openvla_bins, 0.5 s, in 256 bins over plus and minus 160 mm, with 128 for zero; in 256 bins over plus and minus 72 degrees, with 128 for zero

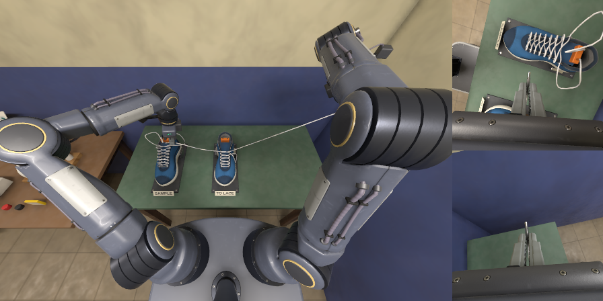R 411 -148 504, 63 52 57, -14 80 -58, 4. L -239 -41 666, -18 60 78, -23 -80 56, 4. Base. Head 0 54. Camera 803, 0 -59 -81

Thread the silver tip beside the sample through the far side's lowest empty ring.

128 128 128 128 128 128 0 67 77 63 123 114 151 0 128 128 128 128 128
